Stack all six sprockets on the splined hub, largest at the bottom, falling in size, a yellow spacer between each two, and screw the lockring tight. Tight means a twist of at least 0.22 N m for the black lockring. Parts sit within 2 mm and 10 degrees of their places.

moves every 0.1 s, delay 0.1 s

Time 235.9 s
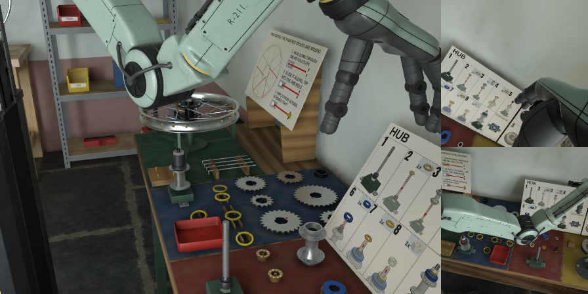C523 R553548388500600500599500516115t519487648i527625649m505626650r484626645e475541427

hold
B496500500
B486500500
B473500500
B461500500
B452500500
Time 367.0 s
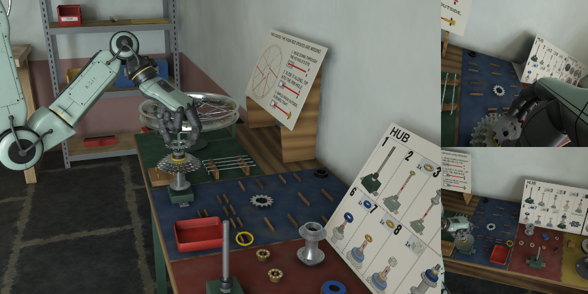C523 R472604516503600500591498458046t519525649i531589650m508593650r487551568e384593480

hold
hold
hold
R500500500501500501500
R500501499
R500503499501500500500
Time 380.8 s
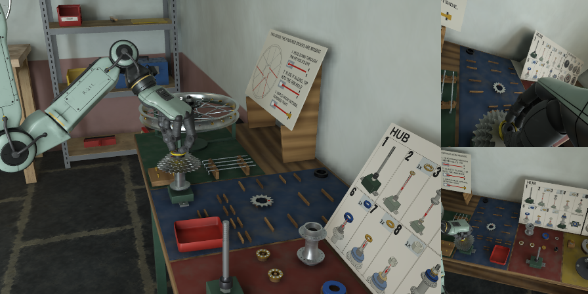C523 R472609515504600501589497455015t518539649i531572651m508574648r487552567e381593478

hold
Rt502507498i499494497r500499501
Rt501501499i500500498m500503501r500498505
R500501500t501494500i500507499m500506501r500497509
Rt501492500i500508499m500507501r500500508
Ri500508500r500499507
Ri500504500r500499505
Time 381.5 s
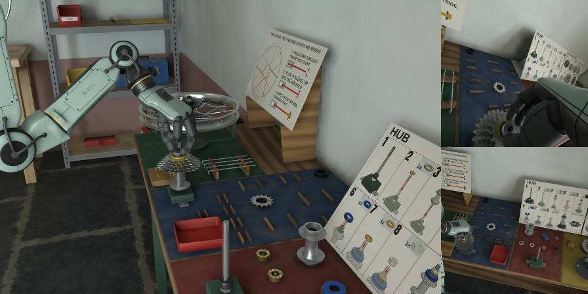C523 R472609515504600501589497455025t519535648i531578650m508579649r487550575e381593478

hold
hold
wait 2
R500500501500500501500
R500501501500500503500
R501502501500500504500
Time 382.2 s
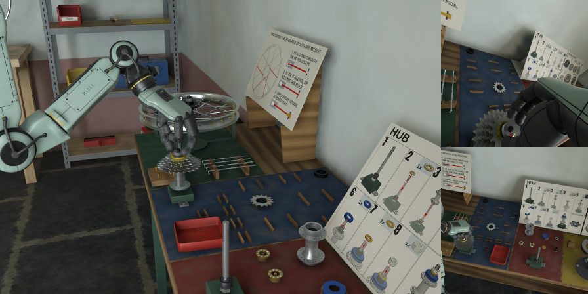C523 R472609515504600501589497455031t520531648i531581650m508581650r487549580e381593478

R501503501
R500504500
R500505499
R500503500
R500501500
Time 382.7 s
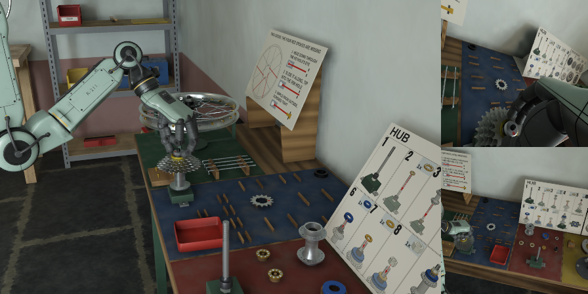C523 R472611516500600501589500455031t520531648i531581650m508581650r487549580e382593479

hold
hold
Rt500498500i500502500m500502500
Rt500494500i500505500m500506500
Rt500492500i500508500m500508500
hold
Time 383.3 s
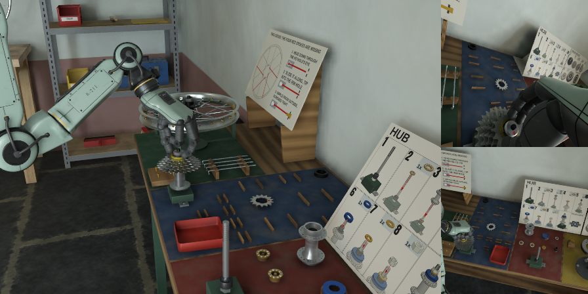C523 R472611516500600501589500455035t520529648i531583650m508584650r487549580e382593479

hold
hold
hold
R500499500
R500498500
R500497500
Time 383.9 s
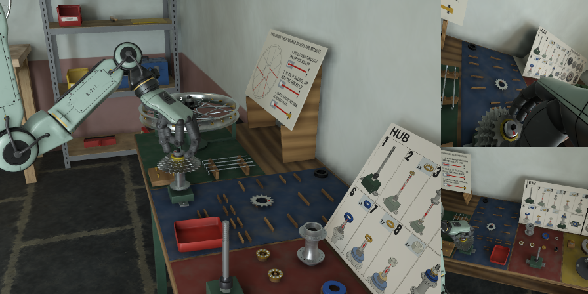C523 R472611516500600501589500455048t520523648i531590650m508590650r487549580e382593479

R500496500
R500493500
R501490500500499500500
R504484499499495500500
R508480498499490500500
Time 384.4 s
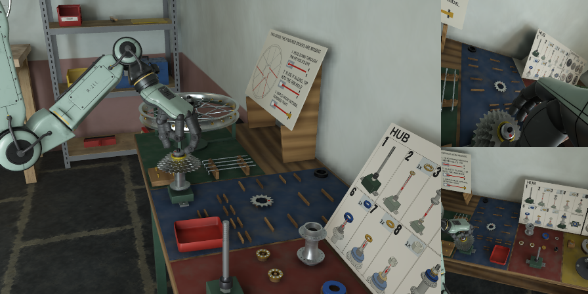C523 R472607516500600501590500457048t520523648i531590650m508590650r487549580e383593480

R515484497500482500500
R522491496500474500500
R525498495500470500500
R526503495500469499500
R526507495501469499500
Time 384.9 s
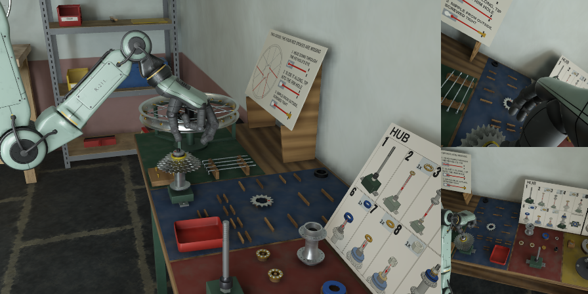C523 R483602513500600500600500499048t520523648i531590650m508590650r487549580e387593481

R527509495501468499500
R527511495501468499500
R527513495500468499500
R527515495500468499500
R526516495501468499500
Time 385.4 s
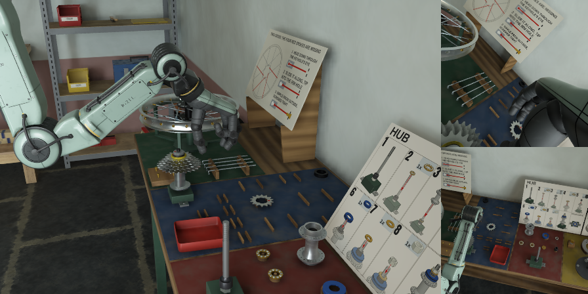C523 R497607511500600500583500556048t520523648i531590650m508590650r487549580e398592481

R526516495501469500500
R527516495501469500500
R525516495501470499500
R523516495500472499500
R521516496500474500500
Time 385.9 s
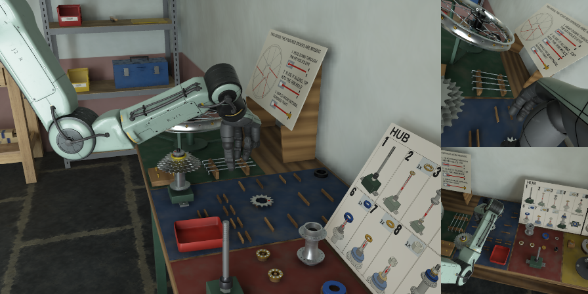C523 R512617508501600501537499593048t520523648i531590650m508590650r487549580e420585478

R520514496500477500500
R519514496500479499500
R517514497500480499500
R516514497500481499500
R515513497500483500500
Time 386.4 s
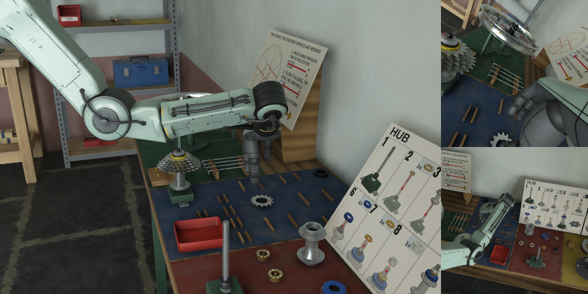C523 R522625506500600502495498600048t520523648i531590650m508590650r487549580e441574477

R512514498500485500500
R510514498500488499500
R506509499500493499500
hold
hold
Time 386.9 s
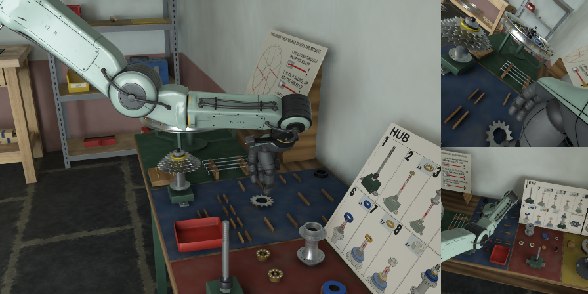C523 R527631505500600502473498596048t520523648i531590650m508590650r487549580e455561477

hold
R499505499
R499511499499500500500
R499513499
R500512500
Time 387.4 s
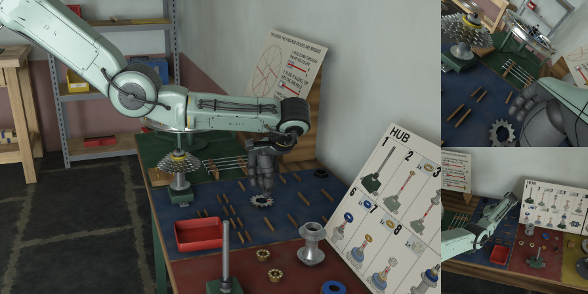C523 R527634505500600501473499596048t520523648i531590650m508590650r487549580e456561477

R500511500500501500500
R500510500
R500508500
R501506500
R501505500
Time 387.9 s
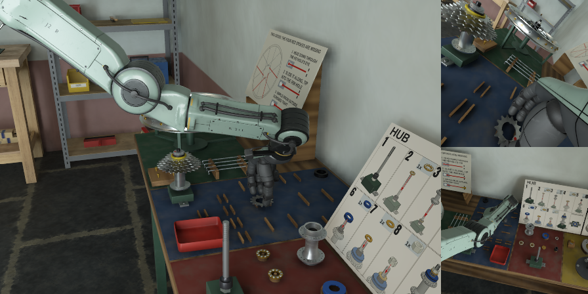C523 R527640505500600501474499597048t520523648i531590650m508590650r487549580e457559477

R500504500
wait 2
Rt500502500i500499500m500499500
Rt500505500i500495500m500496500
R499501500
Ri500495500
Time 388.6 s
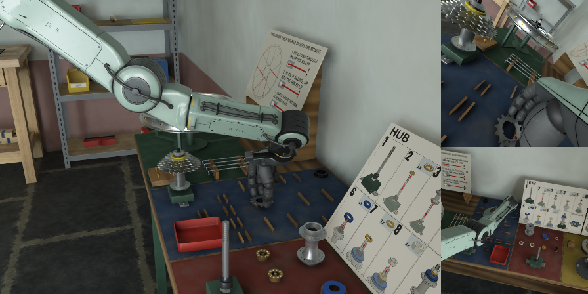C523 R527641505500600501474499597047t520523648i531589650m508589649r487549580e458558477

Rt500504500i500495500m500501500
Rt500504500i500495500m500501500
Ri500495500
Rt500504500i500499500
R499502500t500501500i499498500m500499500
